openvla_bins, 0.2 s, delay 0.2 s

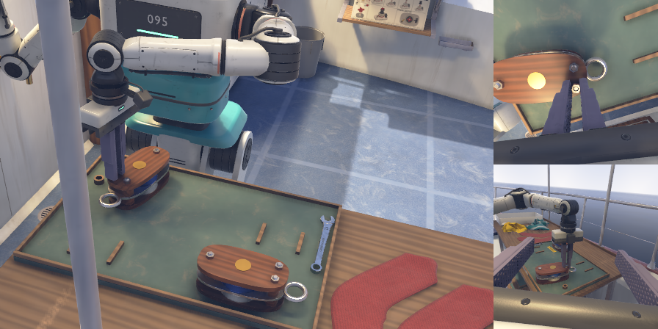R -493 -358 1198, 61 55 -57, -79 36 -49, 128. L -266 12 1128, -8 82 57, -44 48 -75, 13. Base. Camera 770, 8 -81 -58

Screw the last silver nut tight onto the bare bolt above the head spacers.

128 128 128 128 128 128 255 127 127 128 122 193 174 13 128 128 128
